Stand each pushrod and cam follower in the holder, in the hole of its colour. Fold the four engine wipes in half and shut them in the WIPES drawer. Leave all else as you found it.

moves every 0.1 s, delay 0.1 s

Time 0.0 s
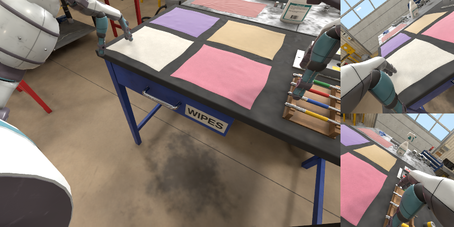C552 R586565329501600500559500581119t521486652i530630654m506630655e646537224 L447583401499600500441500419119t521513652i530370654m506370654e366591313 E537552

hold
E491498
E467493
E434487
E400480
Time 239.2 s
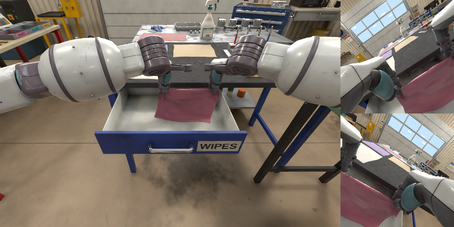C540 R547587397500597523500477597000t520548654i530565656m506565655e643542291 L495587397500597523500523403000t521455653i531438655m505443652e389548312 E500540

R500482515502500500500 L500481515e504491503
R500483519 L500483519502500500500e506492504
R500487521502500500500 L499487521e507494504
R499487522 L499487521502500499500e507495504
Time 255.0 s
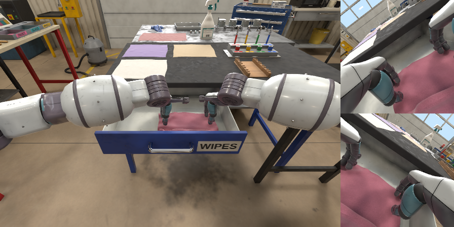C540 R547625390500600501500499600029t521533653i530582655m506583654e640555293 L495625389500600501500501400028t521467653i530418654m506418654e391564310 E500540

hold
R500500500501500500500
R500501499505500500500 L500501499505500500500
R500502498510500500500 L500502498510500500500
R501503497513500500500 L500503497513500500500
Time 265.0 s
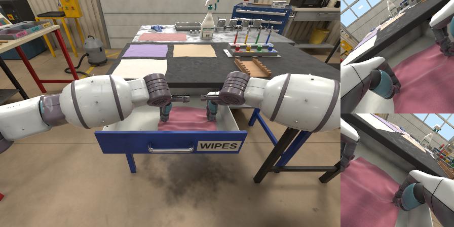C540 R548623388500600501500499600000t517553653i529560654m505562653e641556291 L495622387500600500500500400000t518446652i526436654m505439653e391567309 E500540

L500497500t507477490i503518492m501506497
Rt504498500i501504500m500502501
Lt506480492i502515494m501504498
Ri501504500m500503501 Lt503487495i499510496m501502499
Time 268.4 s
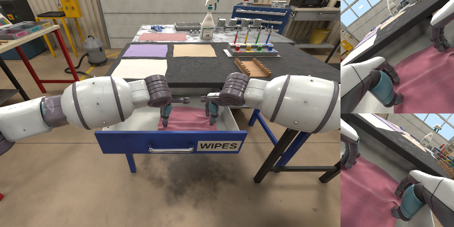C540 R548624388500600500500500600038t521529653i530587654m506587655e641557291 L495624387499600500501500400039t521472654i529413655m505412655e391567309 E500540

R501503500 L500502500
L500502500
hold
hold
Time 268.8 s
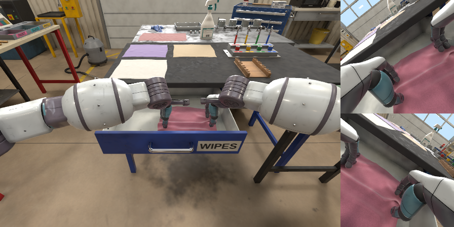C540 R548626388500600500500500600038t521529653i530587654m506587655e641558291 L495626387499600500501500400039t521472654i529413655m505412655e391568309 E500540

hold
R500500500t500503500i500498500m500496499 Lt500496500i500504500m500504500
Rt500505500i500496500m500494499 L500501500t500494500i500506500m500506500
R500501500m500494500 Lt500494500i500506500
Rt500504500i500496500m500495500 L500502500t500494500i500506500m500506500
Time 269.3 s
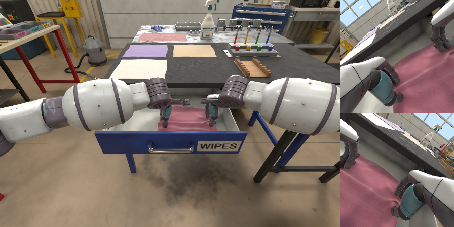C540 R548626388500600501500499600030t521533653i530584654m506582654e641558291 L495626387499600500501500400029t521467654i529418655m505417655e391568309 E500540

Rt500504500i500496500m500496500 Lt500495500i500506500m500506500
Ri500496500m500495500 L500501500t500494500i500506500m500506500
Rt500504500i500496500m500495500 Lt500494500i500507500m500506500
R500501500t500504500i500496500m500495500 Lt500494500i500507500m500506500
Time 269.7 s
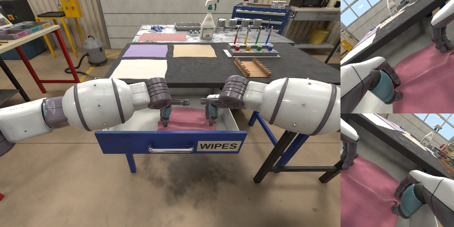C540 R548626388500600501500499600023t522536653i530580654m506578654e641558291 L495626387499600500501500400018t521462654i529424655m505423655e391568309 E500540

R500501500t500504500i500496500m500495500 Lt500494500i500507500m500506500
R500501500t500504500i500496500m500495500 Lt500493499i500507499m500506499
R500502500t500504500i500496500m500495500 Lt500493499i500507499m500506499
Rt500504500i500496500m500495500 Lt500494500i500507500m500506500
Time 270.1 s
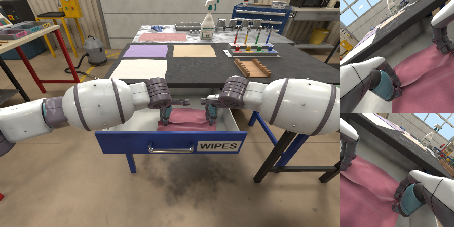C540 R548627388500600501500499600013t522540653i530576654m506571654e641558291 L495626387499600500501500400004t521456654i529432655m505431654e391568309 E500540

Rt500505500i500496500m500495500 Lt500495500
R500502501t500505500i500495500m500495500 Lt500499499i500506499m500505500
Rt500506500i500495500m500495500 Lt500492498i500506498m501503499
Rt500507499i500495500m500495500 Lt502480494i500513495m501507497
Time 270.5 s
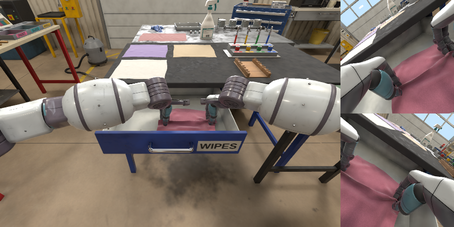C540 R548627388500600500500500600005t522543654i530571655m506566655e641558291 L495626387499600500501500400001t521456654i530435655m505435655e391568309 E500540

R500501500t500508499i500495500m500495500 L500501500t503468489i499519492m501509495
Rt500508499i500494500 Lt504464486i499522490m501511494
Rt500503499i500493499
Rt500506499i500494499 Li500523490
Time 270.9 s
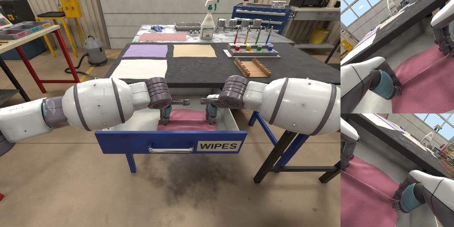C540 R548626388500600501500499600000t522545655i530567656m506563656e641558291 L495626387499600500501500400000t520454654i528435655m506435655e391568309 E500540

Rt501516495i500491496m501494497
Rt502528490i499485493m501491495
Rt503536485i499479490m501488493 L500501500
hold
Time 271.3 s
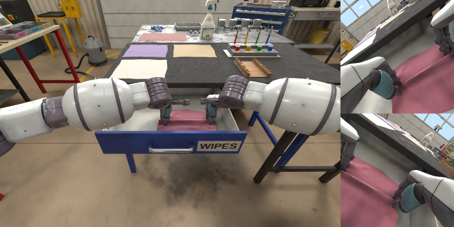C540 R548626388500600501500499600000t522546654i530566655m506562655e641558291 L495626387499600500501500400000t522454654i531435656m506435655e391568309 E500540

hold
Rm502489494
R501501501
L499501501
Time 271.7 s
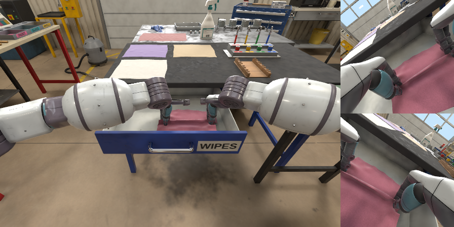C540 R548626388500600501500499600000t520547654i525566655m506562655e641558291 L495626387499600500501500400000t522454654i531435656m506435655e391568309 E500540

hold
hold
L500501500
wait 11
R500500500 L500500500
R500499500 L500498500
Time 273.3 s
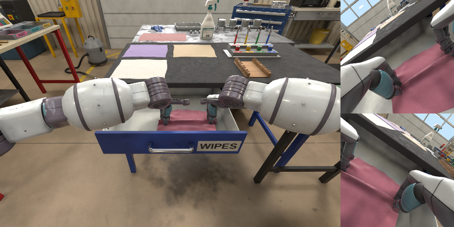C540 R548626388500600500500500600000t520547654i525566655m507562655e641558291 L495626387499600500501500400000t522454654i531435656m506435655e391568309 E500540

R500495500 L500495500
R499491500 L501492500
R499487499 L501488500500501499500
R499485499499500500500 L501485500499501499500
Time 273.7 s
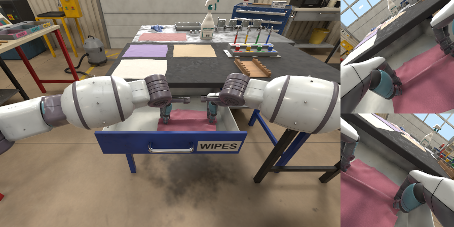C540 R548624388500600501500499600000t521547654i525566655m507562655e641558291 L495623387500600500501500400000t522454654i531435656m506435655e391567309 E500540

R498482498498500500500 L501482500498500500500
R498479498497499500500 L501479500498500500500
R499476498497499500500e500486503 L500476499497500500500e501485504
R500474499497500500500e500484503 L500474499497500500500e501483504
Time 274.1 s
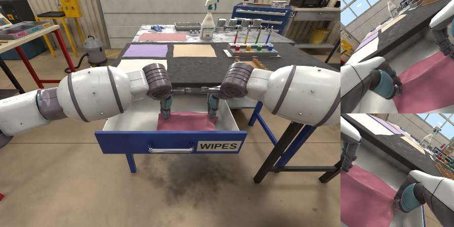C540 R548615387500600498499502600000t521547654i525566655m507562655e641555291 L496615387500600498500498400000t522454654i531435656m506435655e391564310 E500540

R500473498496500500500 L500473499497500500500e502484504
R500473497496500500500 L500474499496500500500
R500475496496500500500 L500475497496500500500
R500477494496500500500 L500477495495500500500
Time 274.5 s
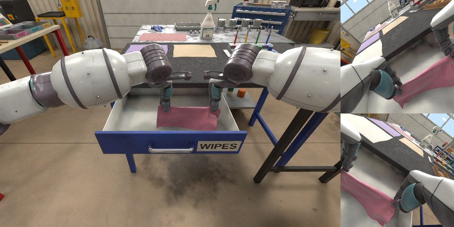C540 R548604386500600493500507600000t521547654i525566655m507562655e641548293 L496603386501600493500493400000t522454654i531435656m506435655e392557312 E500540

R499480490495500500500 L500481490495500501500
R499483485494500500500 L500484485494500501500
R499488480493500500500 L499487481494500500500e497491500
R499490478493500500500e503491497 L499489479493500500500e496492499
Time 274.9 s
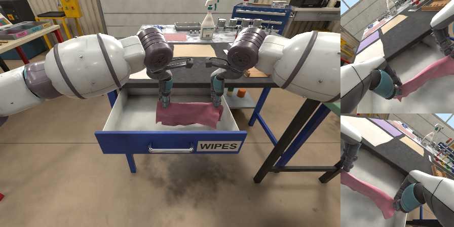C540 R547595380500599485500515599000t521547654i525566655m507562655e641545293 L496595380500599485500485401000t522454654i531435656m506436655e392553313 E500540

R499492478493500500500e503491497 L499492477493500500500e497495499
R499494478493500500500 L499495477493500500500e498497499
R500499477493500500500 L498499478493500501500e498500499
R500501478493500500500 L499500479493500501500e498500499
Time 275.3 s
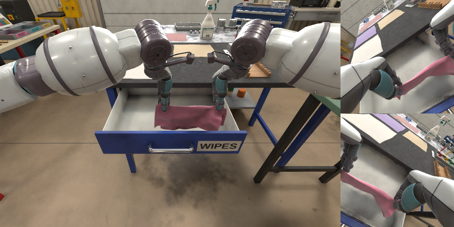C540 R547592370500597476500524597000t521547654i525566655m507562655e643542291 L495592370501597476500476403000t522454654i531435656m506436655e390551312 E500540

R500503479493500500500 L500503479493500500500e499501499
R499503480493500500500 L499503480493500500500
R499503483494500500500 L499503482494500500500
R499503486495500500500 L500503486495500500500
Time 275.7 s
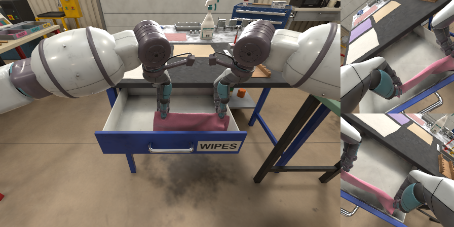C540 R547594360500594466500534594000t521547654i525566655m507562655e644542290 L495593360500594466500466406000t522454654i531435656m506436655e389551311 E500540

R500502491 L500502491
R500501496498500500500 L500501496498500500500
R500500498 L500501498
hold
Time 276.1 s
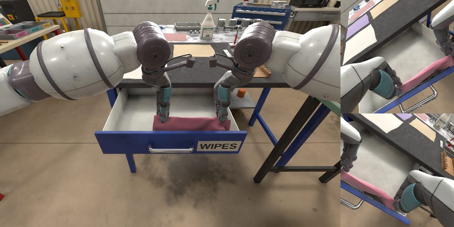C540 R547594357499593463500537593000t521548654i525566655m507562655e645542289 L495594357501593463500463407000t522454654i531435656m506436655e388552311 E500540

hold
hold
hold
hold
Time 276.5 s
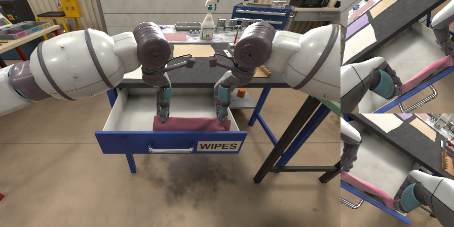C540 R547594357500593463500537593000t521548654i525566655m507562655e645542289 L495594357501593463500463407000t522454654i531435656m506436655e389553311 E500540

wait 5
R500501501 L500501501
R500503502 L500503502
R500507505500499499500 L500507505
R500510508 L500510508
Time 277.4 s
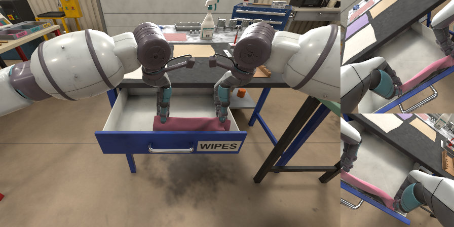C540 R547595357500593463500537593000t521548654i525566655m507562655e645542289 L495595357501593463500463407000t522454654i531435656m506436655e389553311 E500540

R500512511 L500512511499500501500
R500513513499500500500 L500513513
R500514515 L501513515499500500500
R500514516499500500500 L500513516
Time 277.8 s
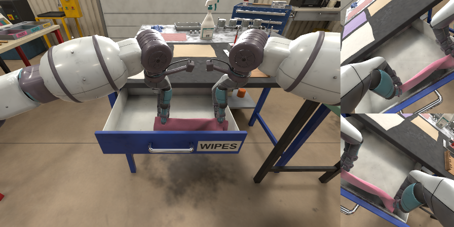C540 R547600361501592462499538592000t521548654i525566655m507562655e642545291 L495600361500592461501461408000t522454654i531435656m506436655e391555312 E500540

R500513516499500500500e493502507 L500513516499500500500e504503502
R500514515499500500500 L500514515e506502503
R500514515499500500500 L500514515499500500500e505504502
R500515515499500500500 L500515515
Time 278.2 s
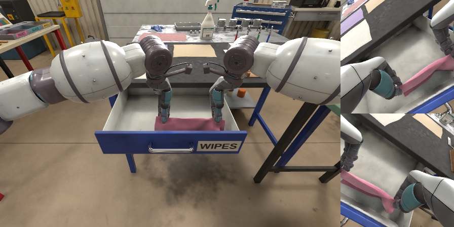C540 R547605368501592460500540592000t521548654i525566655m507562655e639546295 L495605368500592460500460408000t522454654i531435656m506436655e393557313 E500540

R500515515 L500515515499500500500
R501515514499500500500 L500515514
R500515513 L501515514499500499500
R500515513499500500500 L500515513
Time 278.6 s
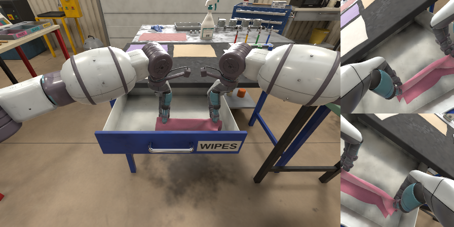C540 R547612375501591458499542591000t521548654i525566655m507562655e635549298 L495612374499591458500458409000t522454654i531435656m506436655e397560314 E500540

R500515513 L500515513500500500500
R500515513 L500515513500500500500
R500514512500500500500 L500514512
R501512512 L500512511500500500500
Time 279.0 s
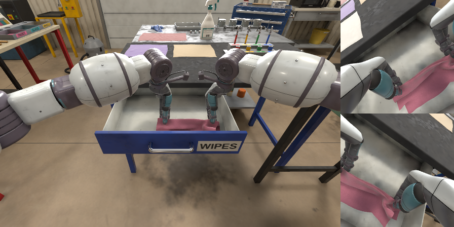C540 R547619381501590456499544590000t521548654i525566655m507562655e631553301 L495619381500590456500456410000t522454654i531435656m506436655e401563315 E500540

R500510510e495501504 L500510510
R500508507 L500508508e504499502
R500504504 L500505504
R500503502 L501502502
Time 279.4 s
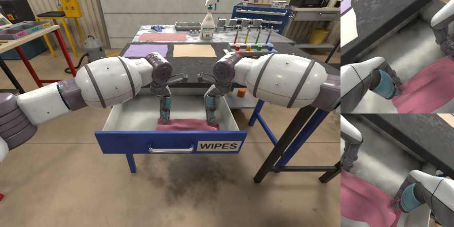C540 R547623385501590456499544590000t521548654i525566655m507562655e629554303 L495623385500590456500456410000t522454654i531435656m506436655e402564316 E500540

hold
hold
hold
hold
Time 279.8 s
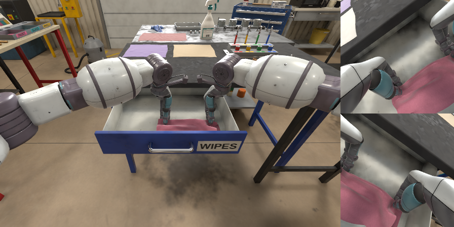C540 R547624385501590456499544590000t521548654i525566655m507562655e628554303 L495624385500590456500456410000t522454654i531435656m506436655e403564316 E500540

hold
R500499501i504478491 L500499500
R500498501t503521491i504486494m500498497 L499498500t502478491i498512495m500502497
R500497500t501495499i504508500m499520503 L499497501t500503498i499489500m499483501
R500496500501501501500t501477500i503524501m499533502 L500496501501500500500t499522499i499475500m499470500
R500496501t500471500i502529500m499531499 L501496501t500528500i499470499m500473500
